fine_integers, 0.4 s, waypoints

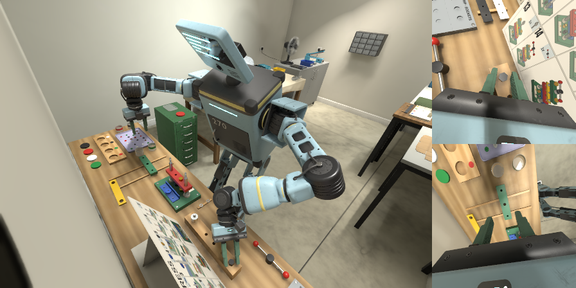R 416 -302 222, -1 -1 -100, -99 17 0, 47. L 505 378 57, 38 53 -76, 81 -59 0, 29. Base. Camera 804 539 761, -62 -54 -58, -68 73 5
41561,-30213,22240,20217,-23918,38,4743,50536,37788,5660,-23924,-12100,-8855,2916,0,0,0

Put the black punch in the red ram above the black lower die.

41551,-30215,22237,20216,-23919,37,4743,50536,37788,5660,-23939,-12295,-8874,925,3,-10,0
